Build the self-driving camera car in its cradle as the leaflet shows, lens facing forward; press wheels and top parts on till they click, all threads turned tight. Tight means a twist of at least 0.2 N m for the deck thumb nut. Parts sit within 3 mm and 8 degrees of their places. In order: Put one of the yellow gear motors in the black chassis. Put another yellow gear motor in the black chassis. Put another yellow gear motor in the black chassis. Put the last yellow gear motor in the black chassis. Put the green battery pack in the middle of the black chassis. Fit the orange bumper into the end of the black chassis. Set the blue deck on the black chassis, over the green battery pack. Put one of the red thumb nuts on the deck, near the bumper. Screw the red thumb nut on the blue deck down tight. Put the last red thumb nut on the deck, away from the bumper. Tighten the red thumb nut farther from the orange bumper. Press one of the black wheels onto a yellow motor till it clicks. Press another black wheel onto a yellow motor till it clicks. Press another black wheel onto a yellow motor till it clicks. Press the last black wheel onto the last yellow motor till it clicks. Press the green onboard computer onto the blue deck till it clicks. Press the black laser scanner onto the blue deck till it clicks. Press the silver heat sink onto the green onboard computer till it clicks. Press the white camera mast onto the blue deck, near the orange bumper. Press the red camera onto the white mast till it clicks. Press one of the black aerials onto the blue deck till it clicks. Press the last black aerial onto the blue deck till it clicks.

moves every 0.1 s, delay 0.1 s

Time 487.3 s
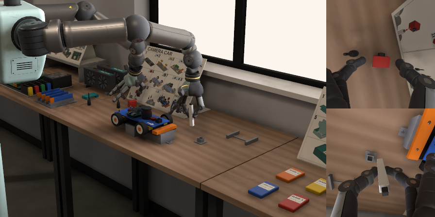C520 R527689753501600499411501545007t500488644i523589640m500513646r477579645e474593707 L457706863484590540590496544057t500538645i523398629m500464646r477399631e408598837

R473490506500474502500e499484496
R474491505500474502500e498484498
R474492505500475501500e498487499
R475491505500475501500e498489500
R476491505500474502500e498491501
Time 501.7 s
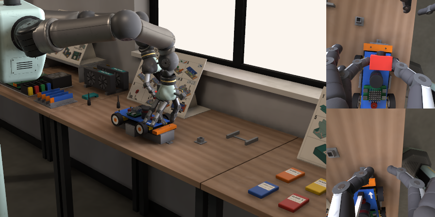C520 R505684720500600500428500431025t500478644i523602629m500521647r477601631e469582662 L494671761526590466430493429033t500526644i523422645m500476646r477421645e413606825

L498507500
hold
hold
hold
L498503500
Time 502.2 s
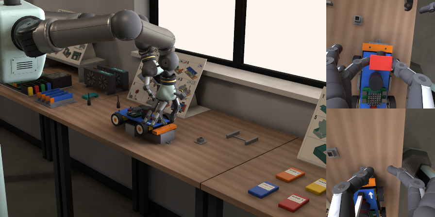C520 R505684720500600500428500431025t500478644i523602629m500521647r477601631e470582662 L493673761526590465430493429033t500526644i523422645m500475646r477421645e413609825

L498506500
L498508500
L498510500
L499511501
L499510501
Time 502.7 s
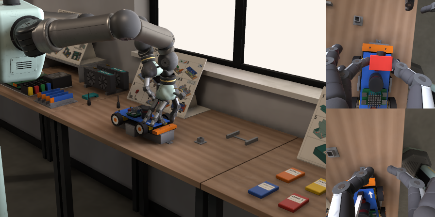C520 R505683720500600500428500431025t500478644i523602629m500521647r477601631e470582662 L493674761527590465430493429033t500526644i523422645m500475646r477421645e413610826

L498506500500499501500
L498501500
L498498500
L498495500
hold
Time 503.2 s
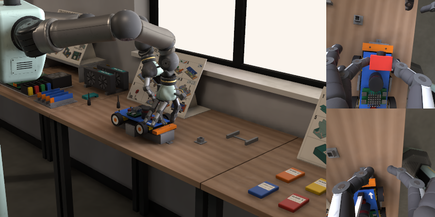C520 R505684720500600500428500431025t500478644i523602629m500521647r477601631e470582662 L493674761526590465431493428033t500526644i523422645m500475646r477421645e413610826

hold
L498496500500501499500t500475490m500538482
Lt500491498m500514496
L499497500499500500500t500501500m500501500
L499498500m500500499
